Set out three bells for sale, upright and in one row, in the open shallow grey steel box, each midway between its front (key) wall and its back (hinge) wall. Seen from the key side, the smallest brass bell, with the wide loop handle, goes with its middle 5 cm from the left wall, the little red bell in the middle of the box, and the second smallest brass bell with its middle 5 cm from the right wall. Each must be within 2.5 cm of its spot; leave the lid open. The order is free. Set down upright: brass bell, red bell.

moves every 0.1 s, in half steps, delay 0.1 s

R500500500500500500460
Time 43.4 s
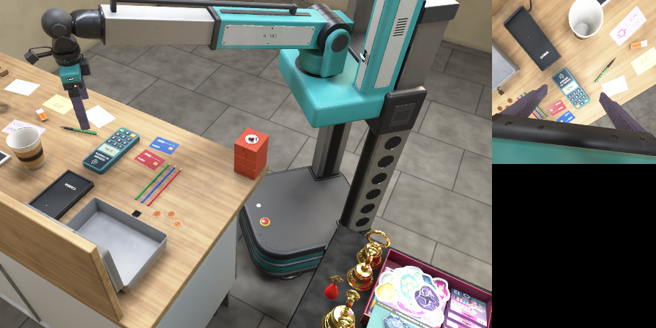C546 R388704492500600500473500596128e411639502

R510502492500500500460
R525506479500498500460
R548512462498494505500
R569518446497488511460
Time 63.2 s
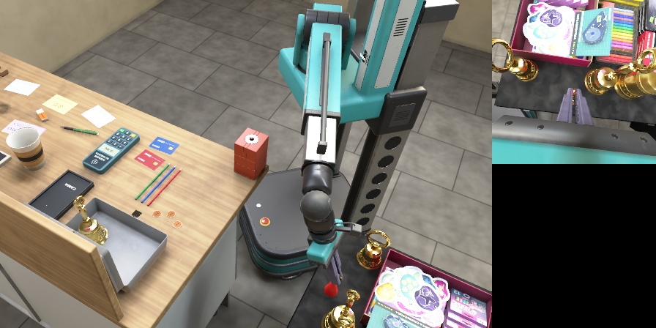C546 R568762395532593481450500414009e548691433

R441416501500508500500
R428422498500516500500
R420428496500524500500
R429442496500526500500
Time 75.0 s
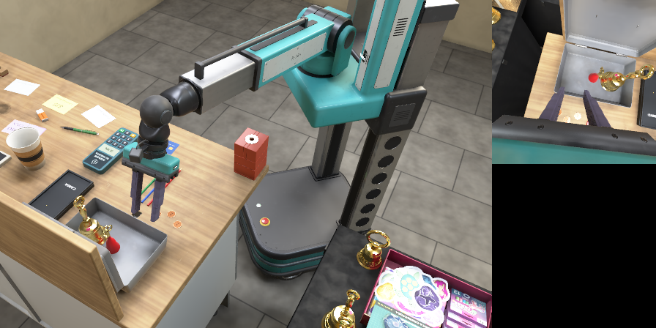C546 R448720414485593466408499538046e477657456

R616510495504468498500
R616512495503468496500
R615512498504468498500
R616512500504468498500
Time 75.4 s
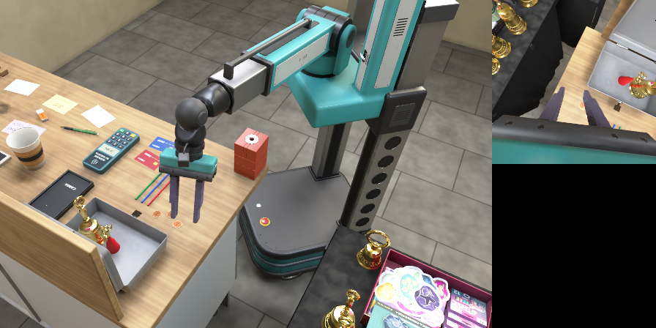C546 R473722413494594466401500516046e494659457

R619510501504468498500
R617510502504468498500
R616512503504466500500
R616512503504466500500
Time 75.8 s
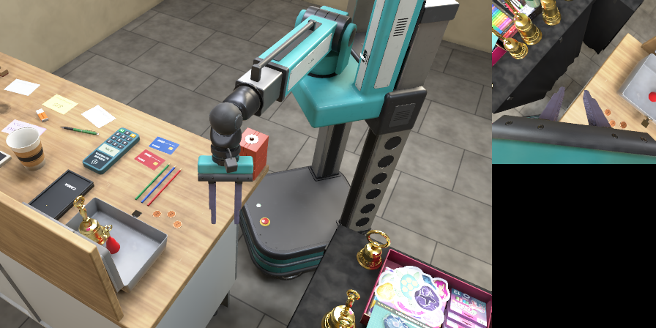C546 R498724413502595468400499492046e511661457

R617512504504468498500
R616510507504468498500
R616510507504468500500
R616512507504468500500
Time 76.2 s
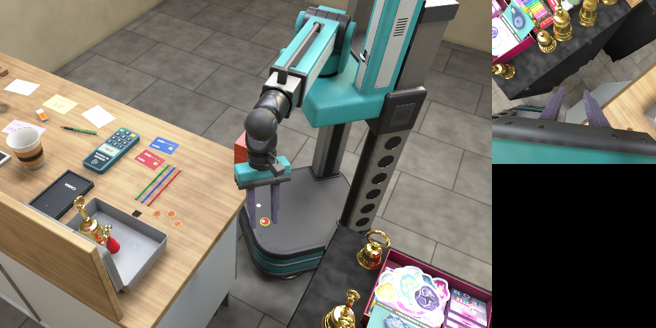C546 R523727414509596472405500468046e528662456

R615512510503468501500
R613510511503468501500
R614510512503468501500
R614510512504468500500
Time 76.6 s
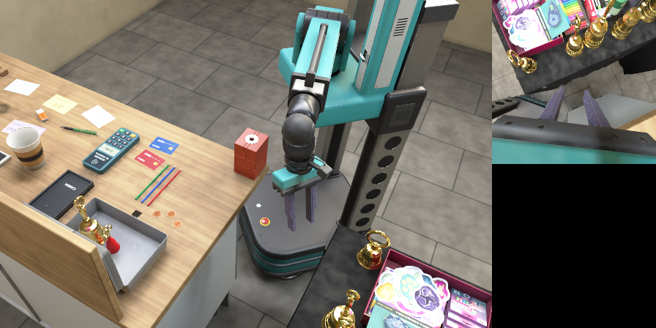C546 R547729416513596477415499447046e546664456

R614510512502468499500
R614510512502468499500
R613512515502468499500
R613514515502468499500
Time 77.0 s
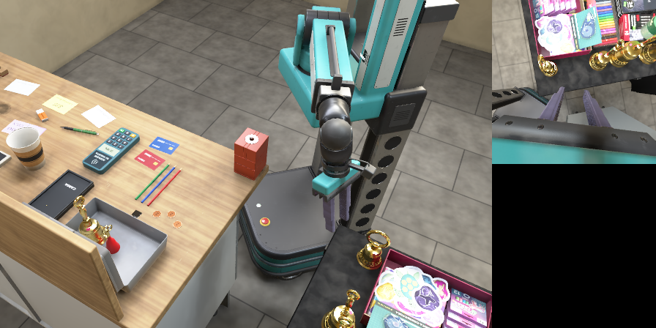C546 R572731418517597483430500429046e564666455

R613518515500470500500
R608524514500476500500
R600530511501484497500
R573534508501492497500
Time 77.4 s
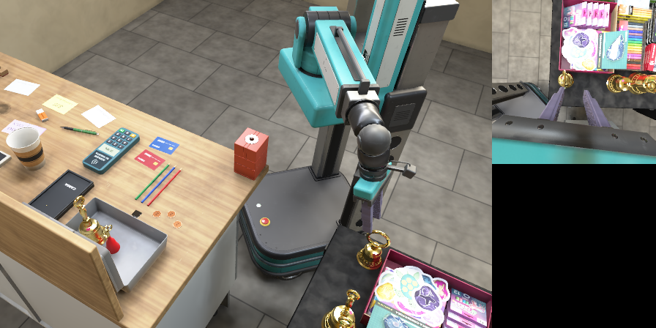C546 R596736421519597487445499416046e581670455

R542536506
R518522504
hold
hold
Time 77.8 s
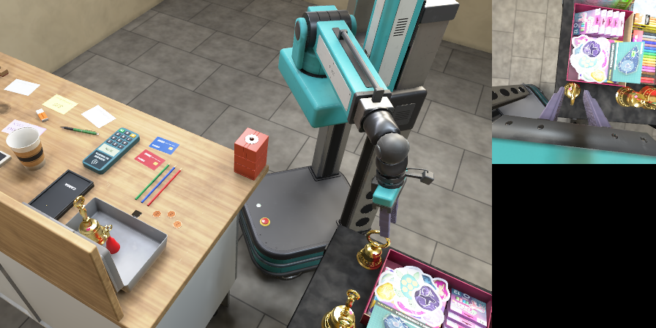C546 R604742422520597487447500415046e585674456

hold
hold
R500514500
R500530500
R499548498500498500500
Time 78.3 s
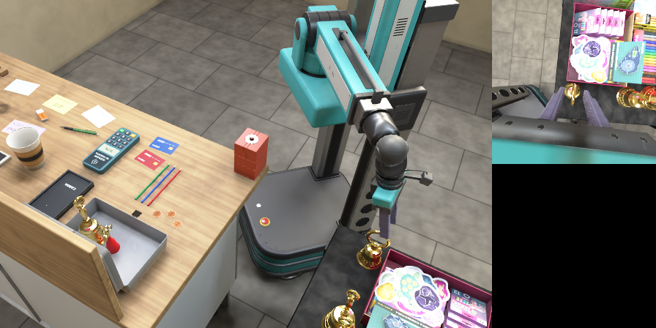C546 R604745422521597487447500415046e585676456

R497558499
R498558501500498500500
R500550500
R500538500
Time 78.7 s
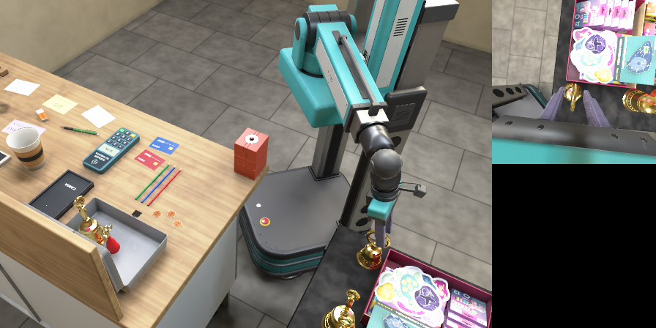C546 R604757422521597488448500414046e585686455

R498528501
R498516501
hold
hold
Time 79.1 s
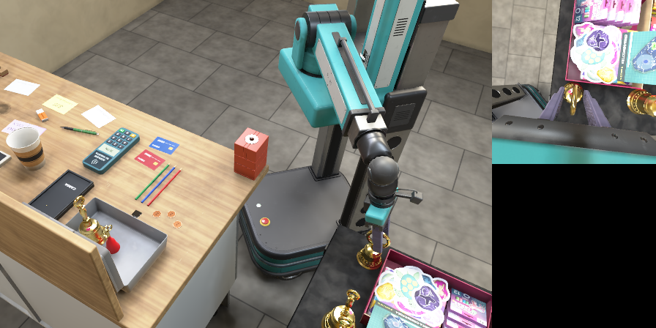C546 R604761422521597488448500414046e585689455

R500498500
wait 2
R500500500500500500460
R500500500500500500460
R500500500500500500460
R500500500500500500462
hold
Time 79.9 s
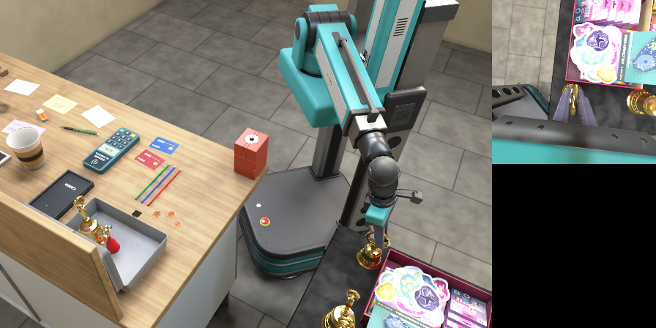C546 R604761422521597488448500414010e585689455

hold
hold
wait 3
R496480502
R488456502
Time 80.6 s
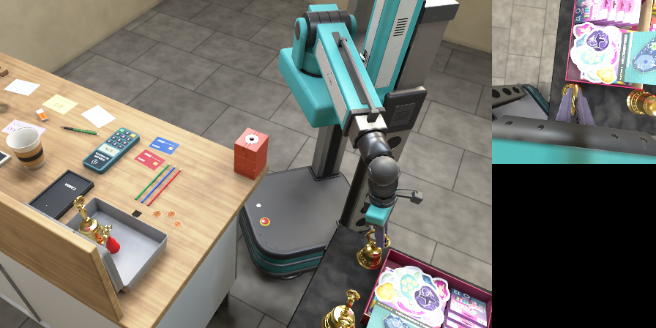C546 R604760422521597488448500414010e585688456

R469432501
R448416497500502500500
R429418491500508500500
R416428485500514500500
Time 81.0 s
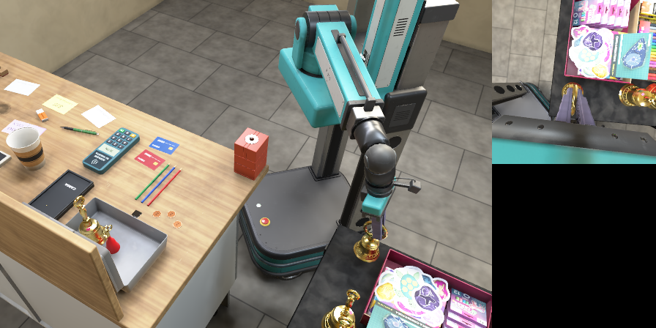C546 R596746422521597488447500415010e577675456

R407438480500520500500
R402444476498526501500
R400448475498532501500
R398452476500534500500
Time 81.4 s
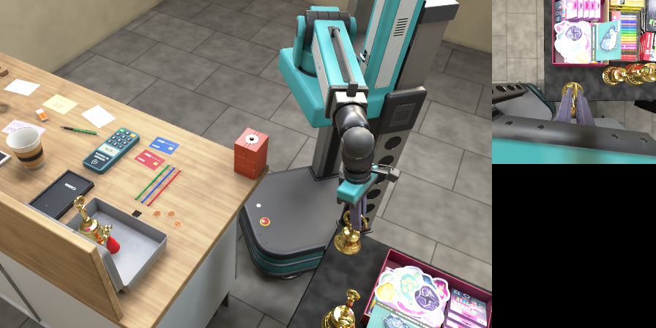C546 R576733418519597484434500425010e562665454

R397454475500534500500
R397456475501534502500
R397456475501534502500
R397456475498534501500
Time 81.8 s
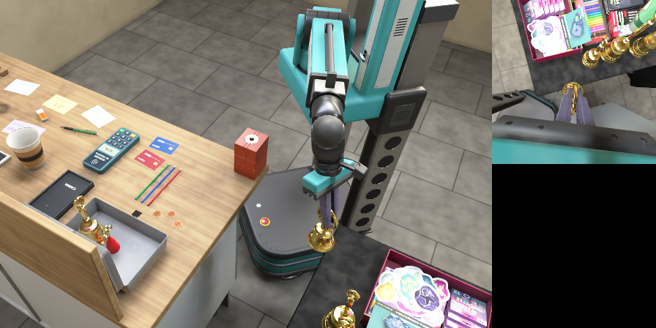C546 R554724413514597481417501444010e546658450

R395460476498534501500
R393462477501534502500
R393464477501534502500
R392466477498534501500
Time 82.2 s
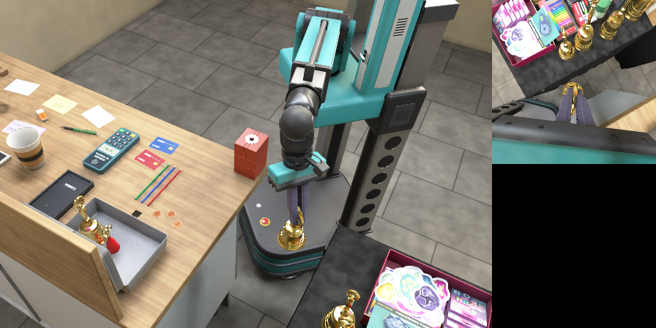C546 R531715408509597478406501466010e530651446

R391468480498534501500
R391470480501534502500
R389472481501534502500
R389474481500534500500
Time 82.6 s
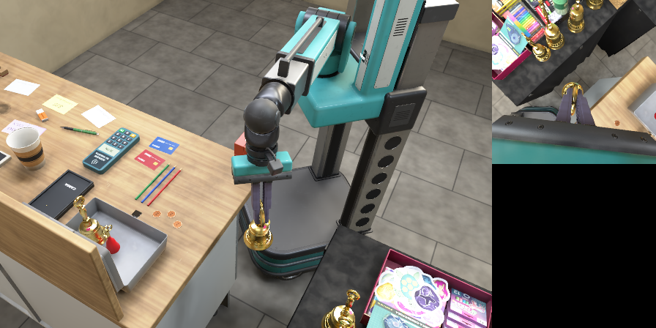C546 R508709403503597476400500491010e514645442

R388476484498534501500
R388480484499534503500
R389484486501534502500
R388484487500534500500
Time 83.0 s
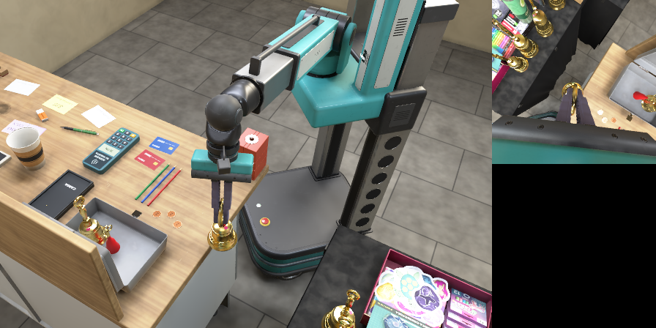C546 R484705400496597476401500516010e496642437

R386486488498534501500
R386490488498532501500
R386494488501528502500
R387494489501524502500
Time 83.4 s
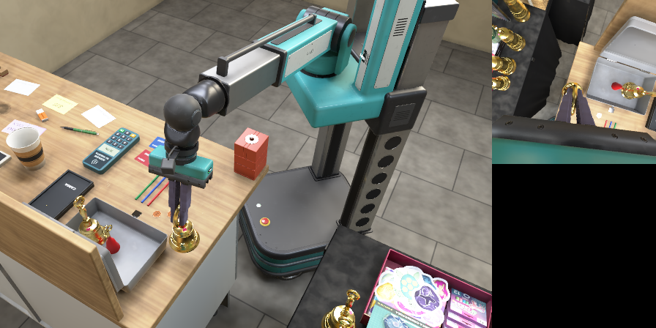C546 R460703397491597478408501539010e477640432

R390496490500518500500
R398498492498510501500
R416500493
R443500495
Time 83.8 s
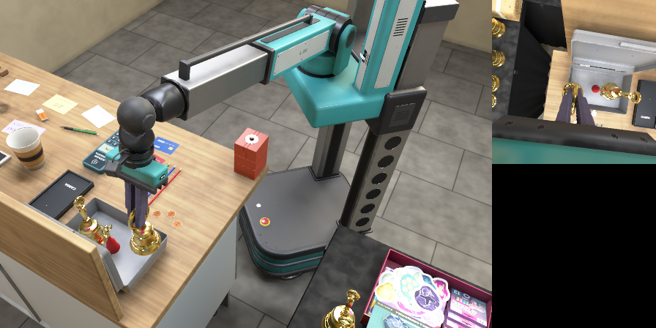C546 R437703395488597479413500549010e459640429

R471498498
hold
R501498502
hold
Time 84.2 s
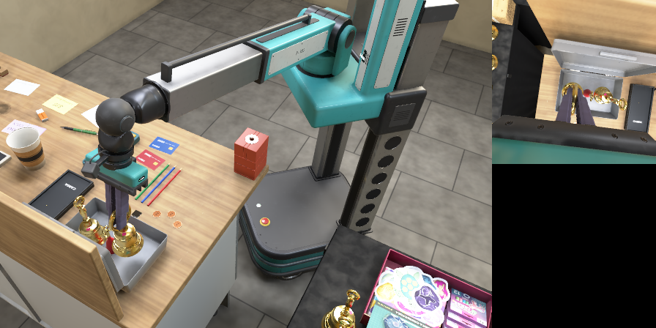C546 R432703394488597479413500549010e456640429

hold
hold
hold
R501510502
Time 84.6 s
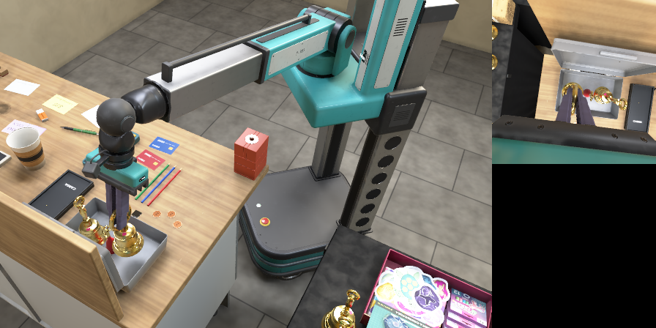C546 R432704395488597479413500549010e456640429

R500528500
R500544500
R500550500
R501548502
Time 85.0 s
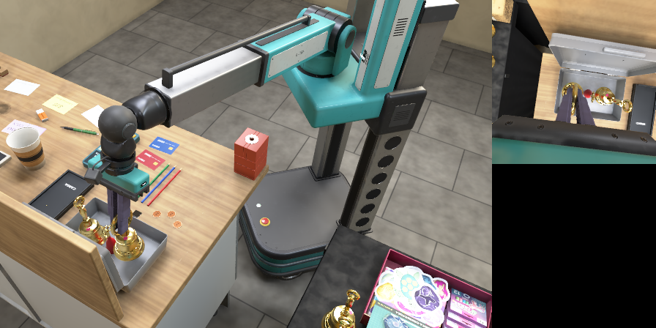C546 R432711394488597479413500549010e456648429

R501540502
R501532502
R501526502
R500518500
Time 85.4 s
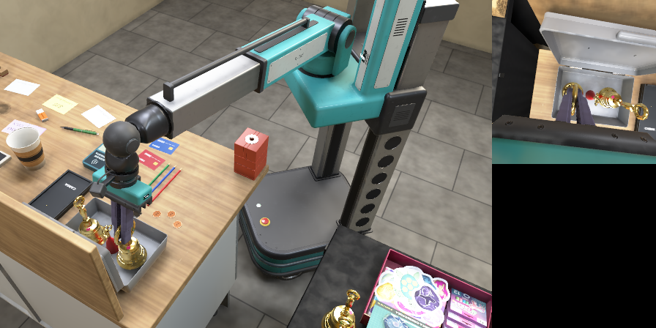C546 R432720395488597479413500549010e456655429

R500512500
R500506500
hold
hold
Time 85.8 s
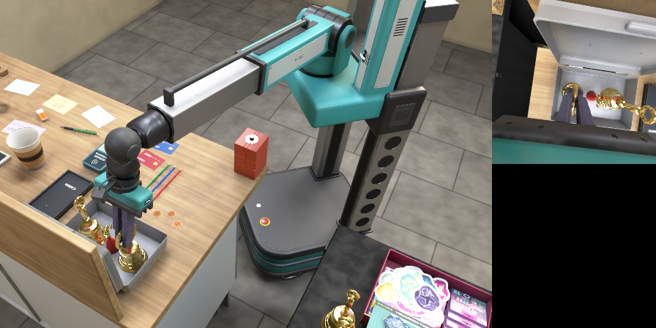C546 R432722394488597479413500549010e456656429

R501502502500500500536
hold
hold
hold
hold
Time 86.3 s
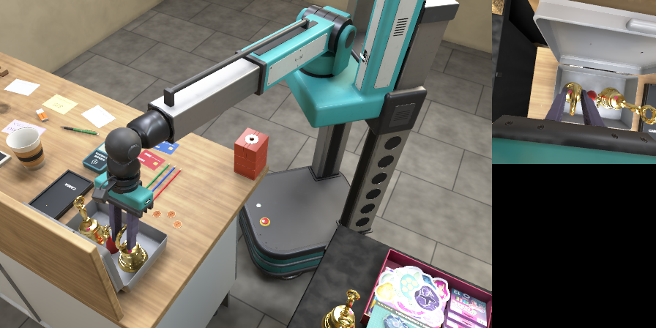C546 R432722395488597479413500549046e456657429

hold
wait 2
R505490509
R511476519
R519460535
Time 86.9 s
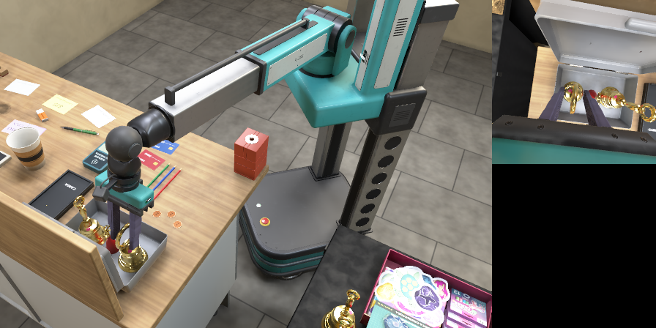C546 R433720397488597479413500549046e457655431

R526446547
R530438554
R531436556
R530438554
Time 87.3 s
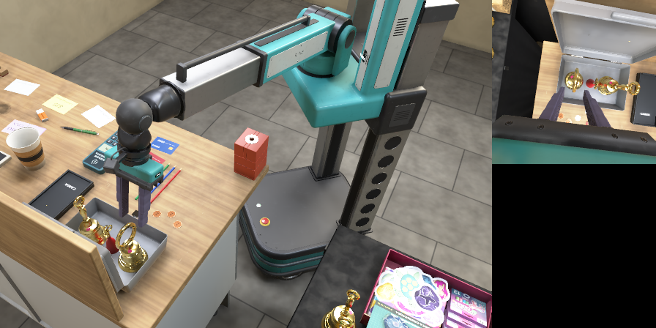C546 R439708407488597478413500549046e463644441

R528442551
R521456539
R514470526
R507486512
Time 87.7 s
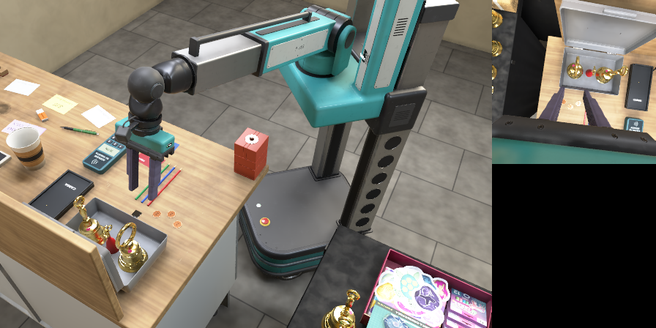C546 R444698416488597478413500549046e468636449

R502494504
hold
hold
hold
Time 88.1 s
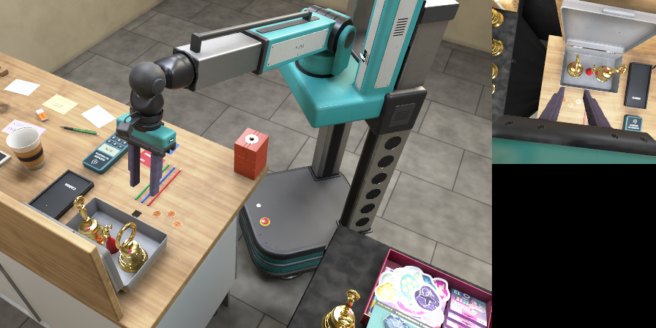C546 R444697416488597479413500549046e468635450

hold
hold
hold
hold
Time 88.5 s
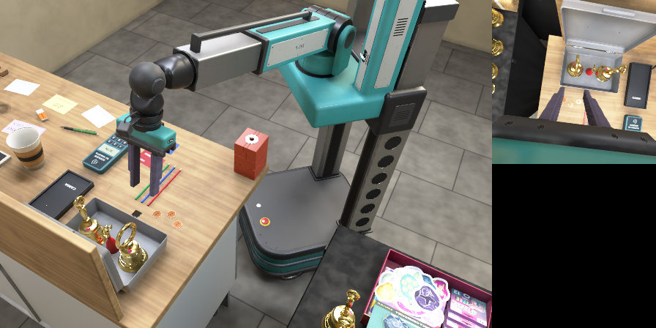C546 R444697416488597479413500549046e468635450

hold
hold
hold
hold
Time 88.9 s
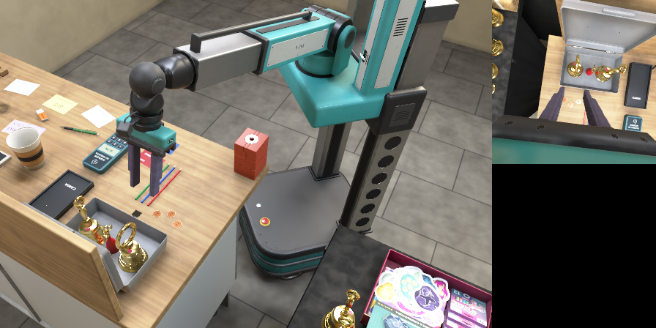C546 R444697416488597479413500549046e468635450

done
